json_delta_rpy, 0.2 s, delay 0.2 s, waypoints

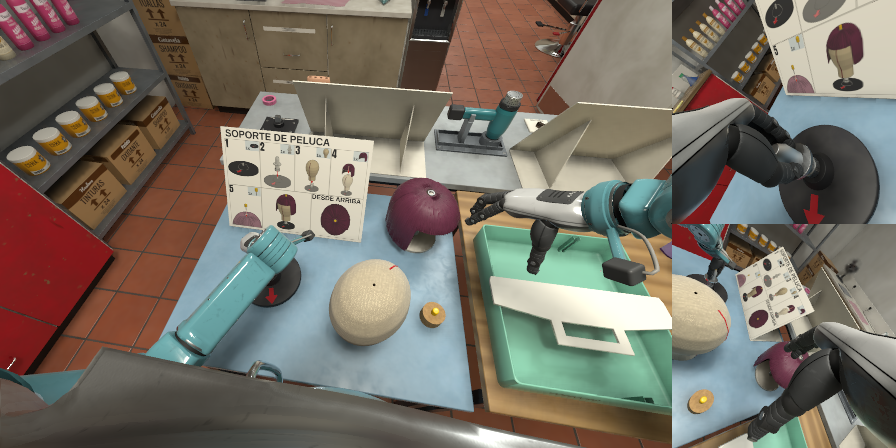R 400 -216 326, 0 0 -100, 71 70 0, 96, tips 15 -12 123, 21 106 124, 4 106 125. L 406 251 94, 1 0 -100, -51 -86 -1, 20, tips 15 -26 125, 21 -61 126, 4 -61 126. Base. Head 10 54. Camera 111 13 710, 58 10 -81, 17 -98 0

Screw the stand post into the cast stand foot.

{"right": {"position": {"x": 0.1, "y": -0.2, "z": -0.2}, "thumb": {"thumb_x": -0.1, "thumb_y": 0.1, "thumb_z": 0.0}}, "left": {"position": {"x": -0.3, "y": -1.1, "z": -0.2}, "rotation": {"roll": 0.3, "pitch": 0.4, "yaw": -6.8}, "grip": 0.02, "thumb": {"thumb_x": 1.2, "thumb_y": -14.9, "thumb_z": -4.3}, "index": {"index_x": -1.0, "index_y": 10.8, "index_z": -4.1}, "middle": {"middle_x": -0.1, "middle_y": 7.2, "middle_z": -2.8}}, "base": {"forward": -0.7, "left": -0.4, "turn_left": 0.0}}
